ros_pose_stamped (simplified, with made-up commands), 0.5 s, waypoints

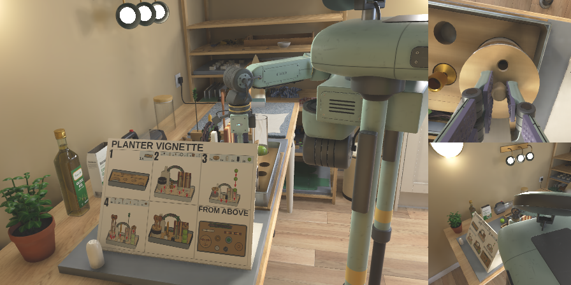R 508 -33 165, 0 0 -100, -48 88 0, 15. Base. Camera -44 840 625, 56 -74 -37, -81 -58 -7
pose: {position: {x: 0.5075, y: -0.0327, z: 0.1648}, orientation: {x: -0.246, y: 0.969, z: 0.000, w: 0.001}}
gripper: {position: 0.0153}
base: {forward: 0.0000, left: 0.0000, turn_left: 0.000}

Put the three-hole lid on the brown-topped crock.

pose: {position: {x: 0.5074, y: -0.0329, z: 0.1638}, orientation: {x: -0.242, y: 0.970, z: -0.001, w: 0.004}}
gripper: {position: 0.0305}
base: {forward: -0.0002, left: -0.0002, turn_left: 0.000}
